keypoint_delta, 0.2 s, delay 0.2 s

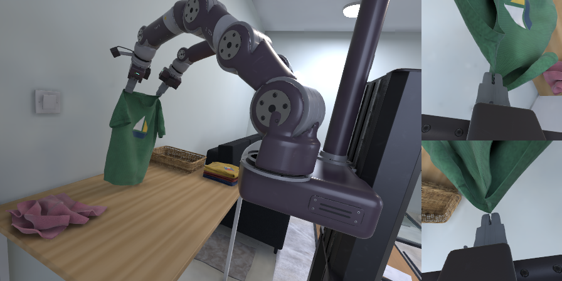R -254 6 1018, -54 79 30, -81 -40 -42, 1. L -330 4 840, -43 79 44, 23 57 -79, 2. Base. Camera 463, 3 19 98, 99 -14 0

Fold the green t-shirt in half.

R486511506483486509477473516 L484511502487485515476473512 B500500500
